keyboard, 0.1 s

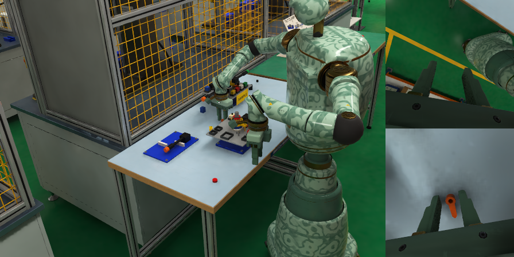R 88 976 1839, 0 100 -1, -71 1 70, 30. L 172 780 1168, 0 100 0, 38 0 92, 43. Base. Camera 990, -3 49 87, 100 7 0

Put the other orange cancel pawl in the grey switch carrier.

R> f1 w1 x30
